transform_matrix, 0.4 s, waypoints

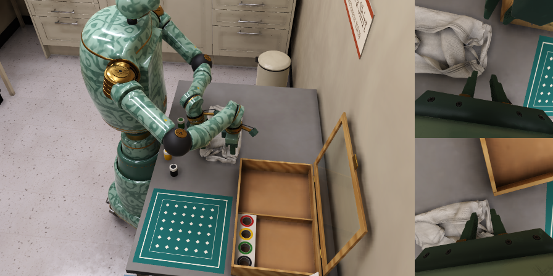R 469 -196 90, 4 6 -100, -7 -100 -6, 29. L 345 -180 90, 23 -12 -97, -13 -99 9, 29. Base. Camera 497 -1266 1261, -9 69 -72, 99 11 -1
right matrix: 0.997 -0.065 0.044 0.469 -0.068 -0.996 0.062 -0.196 0.040 -0.065 -0.997 0.090; gripper: 0.029
left matrix: 0.965 -0.129 0.230 0.345 -0.103 -0.988 -0.118 -0.180 0.243 0.090 -0.966 0.090; gripper: 0.029
base: 0.000 0.000 0.000

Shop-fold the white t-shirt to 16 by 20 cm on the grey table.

right matrix: 0.968 -0.248 0.036 0.458 -0.250 -0.964 0.088 -0.193 0.012 -0.095 -0.995 0.092; gripper: 0.032
left matrix: 0.879 -0.434 0.198 0.346 -0.409 -0.899 -0.153 -0.140 0.244 0.054 -0.968 0.096
